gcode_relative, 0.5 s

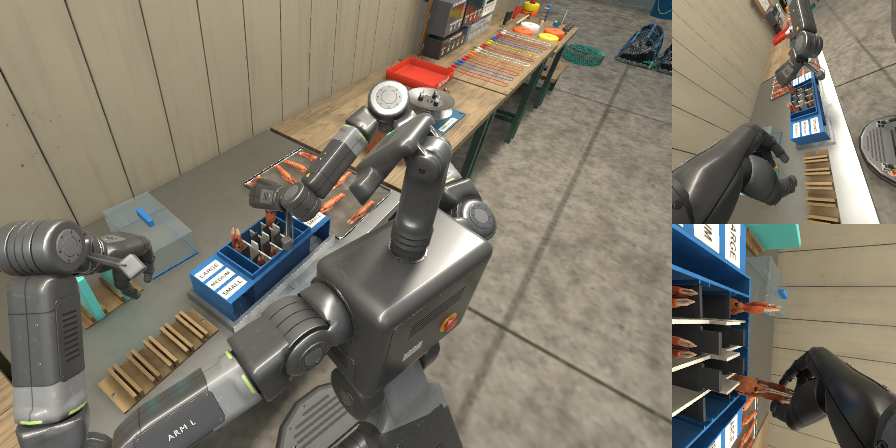R 470 -4 1047, 57 -53 -63, 71 71 5, 12, tips 16 27 124, 16 64 126, 7 45 66, -10 42 59, -22 41 53. L 262 380 1181, 0 0 -100, -64 77 0, 10, tips 15 -29 124, 16 -65 126, 6 -43 74, -10 -40 66, -21 -40 59. Base. Camera -264 421 1753, 54 -50 -68, -63 -78 7

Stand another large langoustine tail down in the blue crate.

T1 G91 G1 X-0.1 Y-0.4 Z-26.5 A0.0 B0.0 C0.0 S0.0
T2 G91 G1 X0.5 Y-0.3 Z0.0 A0.0 B0.0 C0.0 S10.8
